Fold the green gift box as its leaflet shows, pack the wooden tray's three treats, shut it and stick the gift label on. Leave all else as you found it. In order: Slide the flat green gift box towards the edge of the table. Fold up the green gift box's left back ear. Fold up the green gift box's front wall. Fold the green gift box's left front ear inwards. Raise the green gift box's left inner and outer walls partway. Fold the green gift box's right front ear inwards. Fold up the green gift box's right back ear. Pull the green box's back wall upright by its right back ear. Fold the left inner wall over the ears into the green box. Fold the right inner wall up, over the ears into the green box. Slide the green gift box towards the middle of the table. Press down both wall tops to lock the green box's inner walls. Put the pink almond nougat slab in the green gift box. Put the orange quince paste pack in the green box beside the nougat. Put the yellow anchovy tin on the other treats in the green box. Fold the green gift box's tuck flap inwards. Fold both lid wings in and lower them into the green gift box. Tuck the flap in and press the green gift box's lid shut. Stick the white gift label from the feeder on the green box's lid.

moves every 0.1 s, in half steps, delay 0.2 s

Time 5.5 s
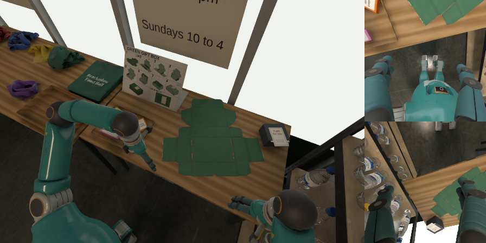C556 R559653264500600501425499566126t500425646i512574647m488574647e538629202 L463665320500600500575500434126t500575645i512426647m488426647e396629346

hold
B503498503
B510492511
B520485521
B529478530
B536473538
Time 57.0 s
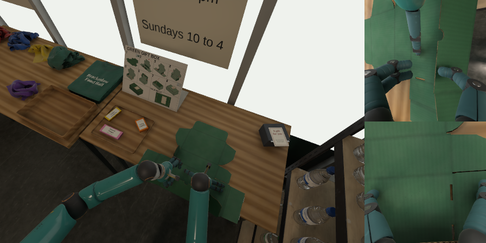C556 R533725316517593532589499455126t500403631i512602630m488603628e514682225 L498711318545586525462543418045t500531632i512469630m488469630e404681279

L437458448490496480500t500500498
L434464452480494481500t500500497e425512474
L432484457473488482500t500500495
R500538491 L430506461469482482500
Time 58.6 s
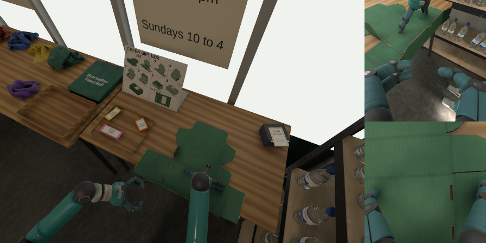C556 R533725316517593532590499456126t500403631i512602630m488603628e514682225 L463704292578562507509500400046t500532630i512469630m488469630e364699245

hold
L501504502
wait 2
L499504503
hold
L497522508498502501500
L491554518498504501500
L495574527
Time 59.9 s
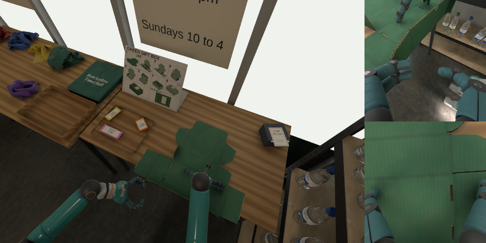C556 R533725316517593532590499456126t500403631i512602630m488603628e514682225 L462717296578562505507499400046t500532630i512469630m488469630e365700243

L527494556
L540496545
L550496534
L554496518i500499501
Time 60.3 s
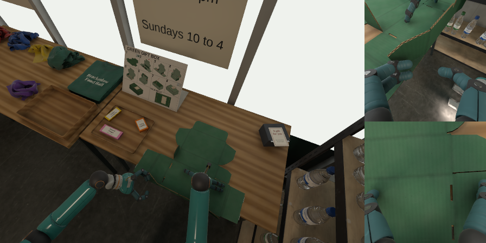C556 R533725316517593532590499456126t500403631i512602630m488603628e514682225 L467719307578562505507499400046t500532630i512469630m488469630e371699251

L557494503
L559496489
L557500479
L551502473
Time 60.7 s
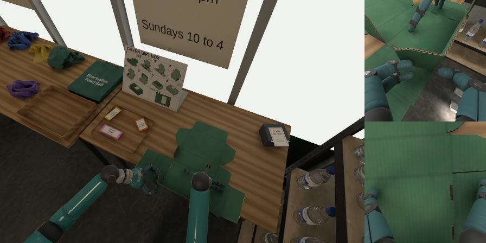C556 R533725316517593532590499456126t500403631i512602630m488603628e514682225 L478718311578562505507499400046t500532629i512469631m488469630e380698257

L549504469
L541506460
L529508450
L515508457
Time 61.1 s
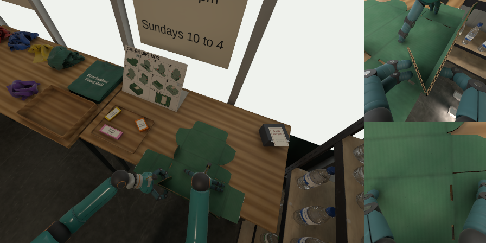C556 R533725316517593532590499456126t500403631i512602630m488603628e514682225 L489718305578562505507500400046t500532629i512468631m488469630e387700256

hold
L501502497
Li500501499
hold
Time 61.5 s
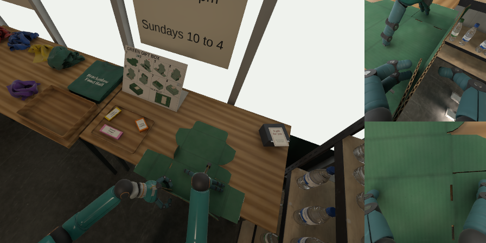C556 R533725316517593532590499456126t500403631i512602630m488603628e514682225 L493718297578562505507500400047t500532629i512468631m488469630e389702252

hold
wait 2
L484486535
L465464566501498502500
L455438567498492505500
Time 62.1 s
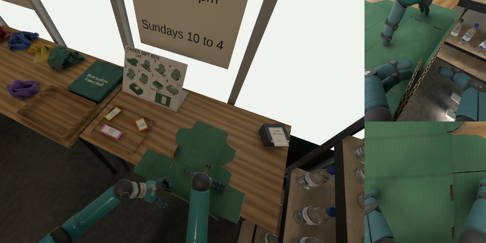C556 R533725316517593532590499456126t500403631i512602630m488603628e514682225 L493718297578562505507499400046t500532629i512469630m488468630e388702252

L451424546493486508500
L445436534489478514500
L439462525485472519500
L426486523484466521500
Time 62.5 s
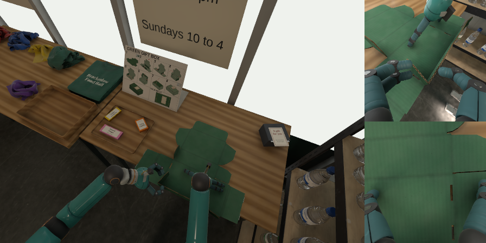C556 R533725316517593532590499456126t500403631i512602630m488603628e514682225 L482704309575566509514497401046t500533630i512469630m488469630e385697261

L414496524483464524500
L408510525483464524500
L409520529485466523500
L417540530485466523500
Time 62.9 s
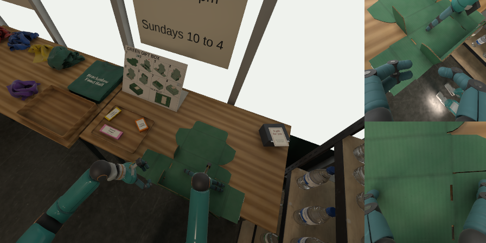C556 R533725316517593532590499456126t500403631i512602630m488603628e514682225 L465701314560578517540490409046t500533630i512469630m488469630e379693264

L425556530484468521500
L440576527486474518500
L457586526491480513500
L480580519495490507500
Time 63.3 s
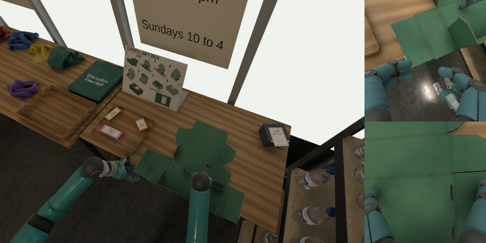C556 R533725316517593532590499456126t500403631i512602630m488603628e514682225 L447711320542589520562488422046t500533630i512469630m488469630e373691264

L497564512
L504538507501500502500
hold
hold
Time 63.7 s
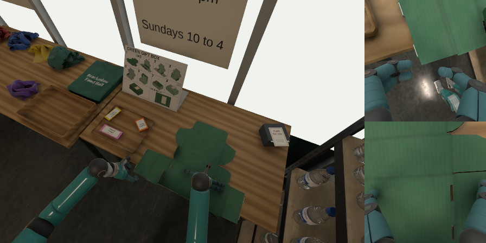C556 R533725316517593532590499456126t500403631i512602630m488603628e514682225 L443726323536591519567489427046t500533630i512469630m488469630e372693260

hold
hold
L504518505
L511532504
L522528496
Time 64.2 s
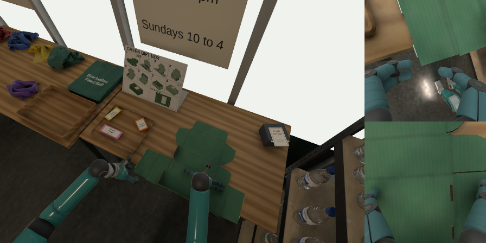C556 R533725316517593532590499456126t500403631i512602630m488603628e514682225 L443726323536591520567489427046t500533630i512469630m488469630e372694259

L531512490
L529492490499502498500
L521472492
L514450497498500496500
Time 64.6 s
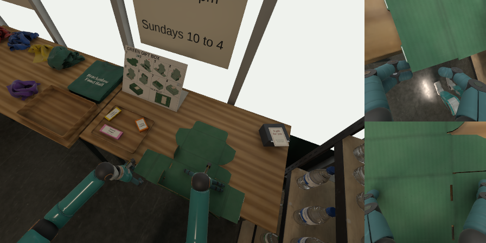C556 R533725316517593532590499456126t500403631i512602630m488603628e514682225 L448731321536591520567489427046t500533630i512469630m488469630e375696258

L513436500498498492500
L518432500499498489500
L524436499499496489500
L533442499499494489500
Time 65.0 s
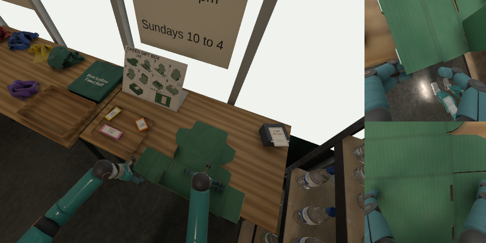C556 R533725316517593532590499456126t500403631i512602630m488603628e514682225 L451719320540590519567486427046t500533630i512469630m488469630e377694261

L539446499500494487500i500500501
L546448498499494485500
L547454497497494486500
L554458496498494487500
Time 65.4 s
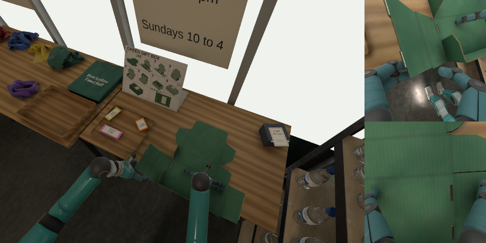C556 R533725316517593532590499456126t500403631i512602630m488603628e514682225 L459706319547586521568479430047t500533629i512468631m488469630e381693264

L555464495500494487500
L560470495501496484500i500501499
L563474496501496484500
L565482497502496486500
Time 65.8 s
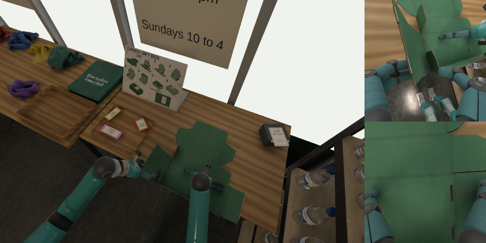C556 R533725316517593532590499456126t500403631i512602630m488603628e514682225 L470696317555580523569472433047t500532629i512468631m488469630e389693266

L567488496504496485500i500501499
L569494495504494485500
L564498493503494488500
L541500498503498492500i500501500
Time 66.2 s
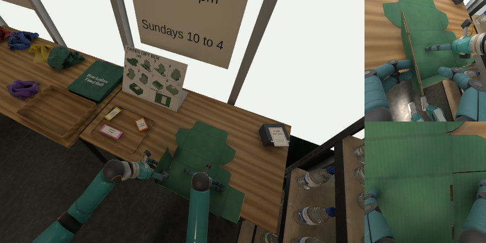C556 R533725316517593532590499456126t500403631i512602630m488603628e514682225 L484692316563573527567465435046t500532629i512469630m488469630e398694265

L514502502501500497500
Li500500501
hold
Rt500518512i500472516m500471518 L498500505501498502500t500502503i500494506m500496506
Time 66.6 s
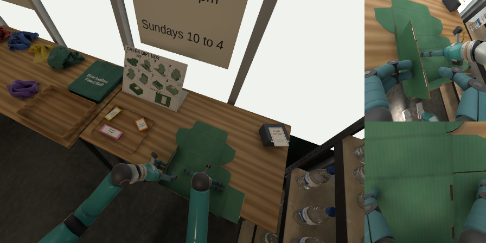C556 R533725316517593532590499456126t500403631i512602630m488603628e514682225 L491691315566570529567463436046t500532629i512469630m488468630e404695264

Rt500534515i500460517m500459519 L477480527504492507500t500506510i500490515m500490517
R500530491 L458456545507488514500t500518515i500483514m500479517
R499498494488502490500i500475506m500464514 L456440546508482521500m500482512
R505464491t500531513i500481503m500469510 L471438532510480524500i500491503m500491503e513450554
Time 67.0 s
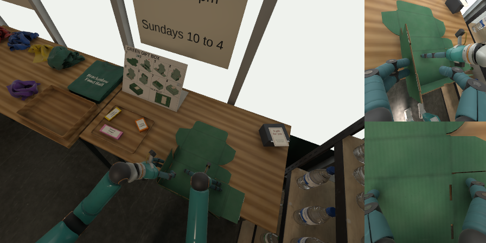C556 R533724316519593532590497456126t500405632i512580642m488593635e514682225 L488688318562571533571467437060t500537636i512460641m488459642e404694265

R510442488499492494500t500526509i500485501m500476506 L504454513510480524500m500500499
R509430482509478496500i500486501m500484502 L537480498509480522500i500499501m500504498
R508438463513470500500t500505500i500487500m500487500 L568508485505484520500t500501500
R509448446512468503500t500503500i500488495m500488500e528540453 L585530478503488519500i500501500m500501499
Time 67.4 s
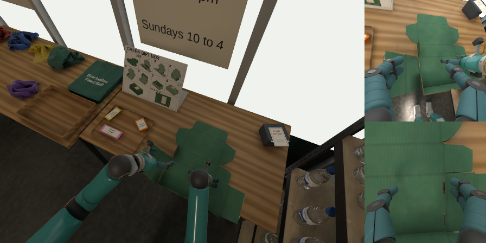C556 R533714315519593531591495459103t500436645i512554646m488558647e514681226 L484677324544577545583484446086t500551646i512448646m488447648e407684276

R514458438512466503500t500504500i500488490m500488495 L579558479499490516500
R514468433513466505500t500506500i500487485m500488490 L563580483497492512500
R510482433513466505500t500510500i500496493m500487485 L548596485495494512500e531512476
R507490437515466504500t500513499i500497494m500496493 L542600486495494513500e529510477
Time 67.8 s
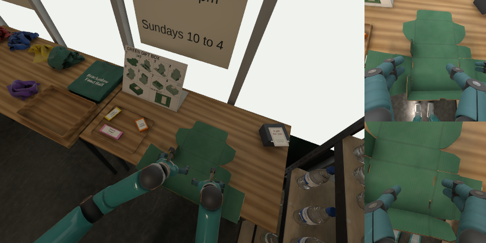C556 R536702303509589545598499482081t500442646i512537640m488542644e519689217 L500685320529582550589496454085t500552646i512449647m488449647e422679275

R506500439516468506500t500514494i500498497m500497494 L537604489494494514500e532508475
R504504440517468507500t500512490m500498497 L533604490494494514500e534504474
R501504437517468507500t500510488 L522590494495496512500
R498504436516468506500t500505493 L509572496495496509500
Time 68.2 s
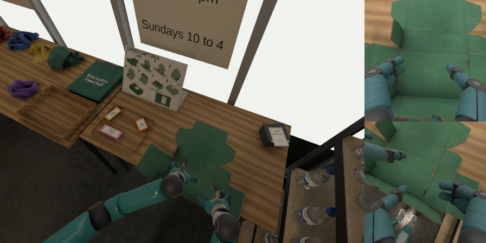C556 R536699290494583556600502507058t500457642i512532631m488533633e523698204 L509705318518586548591504459085t500552646i512449647m488449647e430681270

R494506438516468506500t500503495 L501560497
R493506441517468507500t500503496 L500550500
R493512441517468507500t500505499i500498499m500497499 L500536500
R492520444516468506500t500509499i500492497m500492497e510518429 L496534500t500501500
